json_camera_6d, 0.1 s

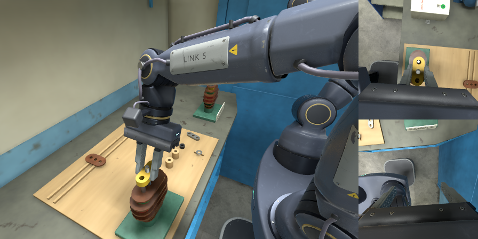R 389 -195 741, -2 83 56, 42 -50 76, 110. L -72 115 421, -17 95 27, -90 -26 35, 27. Base. Camera 534, 2 -83 -56
{"right": {"position": [0.389, -0.195, 0.741], "rotation": [-0.905, -0.252, 0.342, 0.424, -0.500, 0.755], "gripper": 0.110}, "left": {"position": [-0.072, 0.115, 0.421], "rotation": [-0.398, 0.182, -0.899, -0.901, -0.260, 0.346], "gripper": 0.027}, "base": [0.000, 0.000, 0.000]}

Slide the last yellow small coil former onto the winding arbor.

{"right": {"position": [0.389, -0.195, 0.741], "rotation": [-0.905, -0.252, 0.341, 0.424, -0.500, 0.755], "gripper": 0.110}, "left": {"position": [-0.072, 0.130, 0.430], "rotation": [-0.398, 0.181, -0.900, -0.901, -0.261, 0.346], "gripper": 0.017}, "base": [0.000, 0.000, 0.000]}
